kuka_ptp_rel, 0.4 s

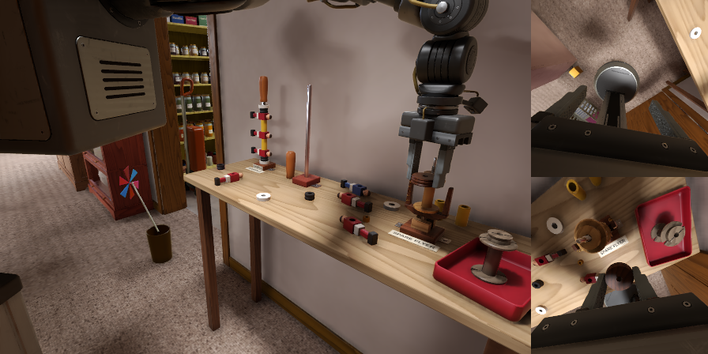R joints 104 18 108 112 65 5 -165, 315 -600 897, 0 0 -100, -82 -58 0, 45. L joints 137 3 -106 133 -47 26 -137, 315 38 1068, 0 0 -100, 0 -100 0, 110. Torso joints 716. Camera -251 -378 1081, 93 15 -33, 16 -99 -1

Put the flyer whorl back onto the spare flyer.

R: PTP_REL {A1 4.78, A2 0.56, A3 -1.79, A4 -13.49, A5 1.43, A6 10.07, A7 3.66}
R: GRIP(34.8)
L: PTP_REL {A1 -0.06, A2 -0.05, A3 -0.05, A4 -0.10, A5 -0.01, A6 0.00, A7 -0.08}
